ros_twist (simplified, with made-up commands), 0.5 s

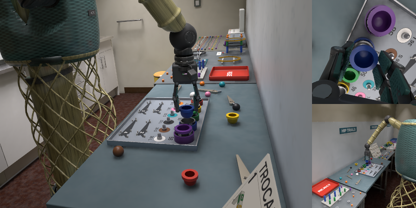R 717 -315 104, 0 0 -100, -97 -26 1, 50. Base. Camera 920 -1125 431, -34 87 -35, 94 33 -9

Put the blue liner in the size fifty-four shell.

twist: {linear: {x: 0.001, y: 0.006, z: -0.009}, angular: {x: 0.00, y: 0.00, z: 0.00}}
gripper: {position: 0.041}
cmd_vel: {linear: {x: 0.000, y: 0.000}, angular: {z: 0.000}}
